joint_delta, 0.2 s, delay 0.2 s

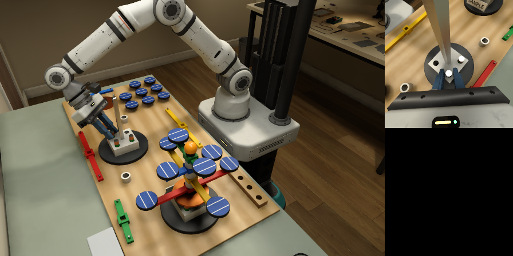R joints 4 37 84 23 88 34, 573 47 916, -41 42 -81, 71 70 1, 21. Torso joints 384. Camera 708 792 1508, -39 -67 -63, -87 50 0

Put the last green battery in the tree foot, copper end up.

R501493496500510504505
